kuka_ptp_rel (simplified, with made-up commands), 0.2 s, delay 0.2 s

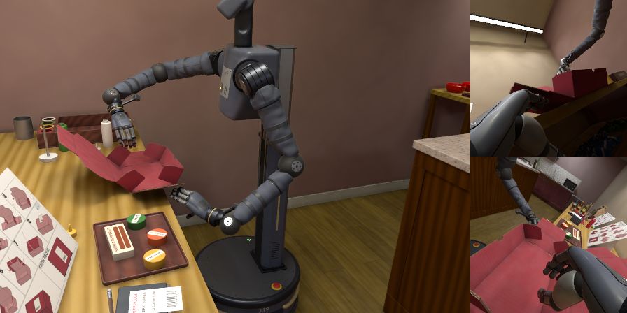R joints 74 38 -89 81 124 -65 -67, 498 -90 905, -17 11 -98, -16 98 14, 25, tips 15 26 125, 21 66 126, 4 66 126, -13 67 122, -28 70 110. L joints -25 15 8 81 137 -70 -122, 340 202 752, 56 -70 -43, -38 25 -89, 96, tips 15 10 124, 21 -103 125, 4 -104 125, -13 -105 122, -28 -103 103. Torso joints 715. Base. Camera 554 1522 1480, -28 -89 -37, -96 29 2

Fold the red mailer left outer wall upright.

R: PTP_REL {A1 1.02, A2 -6.45, A3 -0.66, A4 -13.86, A5 0.84, A6 -11.94, A7 -6.33}
R: GRIP(12.6)
R: SET_thumb({thumb_x -0.8, thumb_y -3.3, thumb_z 1.6})
R: SET_index({index_x 0.0, index_y 3.9, index_z 0.8})
R: SET_middle({middle_x 0.0, middle_y 2.3, middle_z 0.8})
